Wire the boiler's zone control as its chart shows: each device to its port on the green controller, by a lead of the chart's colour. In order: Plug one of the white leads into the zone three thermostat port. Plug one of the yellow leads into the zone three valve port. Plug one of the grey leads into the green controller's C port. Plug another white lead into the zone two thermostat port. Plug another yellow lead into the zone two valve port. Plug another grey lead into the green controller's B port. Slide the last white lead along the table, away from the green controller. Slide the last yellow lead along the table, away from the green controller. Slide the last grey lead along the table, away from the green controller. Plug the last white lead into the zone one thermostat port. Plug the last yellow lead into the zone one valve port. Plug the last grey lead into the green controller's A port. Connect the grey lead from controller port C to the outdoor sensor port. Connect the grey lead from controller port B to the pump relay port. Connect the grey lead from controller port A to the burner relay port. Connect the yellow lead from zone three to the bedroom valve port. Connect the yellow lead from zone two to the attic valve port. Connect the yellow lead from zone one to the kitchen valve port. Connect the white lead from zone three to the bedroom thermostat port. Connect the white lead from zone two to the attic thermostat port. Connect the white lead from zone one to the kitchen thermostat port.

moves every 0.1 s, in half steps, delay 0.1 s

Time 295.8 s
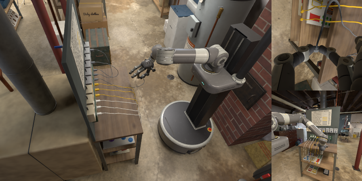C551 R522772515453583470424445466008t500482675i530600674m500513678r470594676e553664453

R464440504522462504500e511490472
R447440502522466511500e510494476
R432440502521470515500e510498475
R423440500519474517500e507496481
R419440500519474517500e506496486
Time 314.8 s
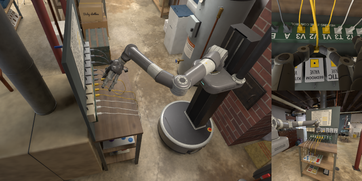C551 R455726461434571476528493404008t500482675i530595676m500514677r470595676e574684412

R489486497
R479476498499500502500
R470470496
R465470495499498502500
R467474494
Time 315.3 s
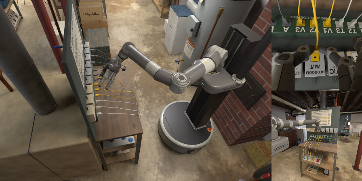C551 R449720460433570475528493404008t500482675i530595676m500514677r470595676e572682414

R476484494
R484492496501500502500
Re495508505
R498500501
hold
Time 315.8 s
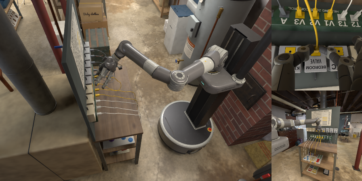C551 R444717459432569475529493405008t500482675i530595676m500514677r470595676e569680417

hold
R498500499
R495500497
R491500496
R487500497500498500500
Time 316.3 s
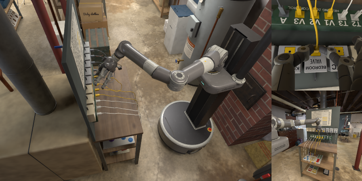C551 R443717459432569475529493404008t500482675i530595676m500514677r470595676e569680418

R484500496
R480500495
R478500494
R478500494
R482502497
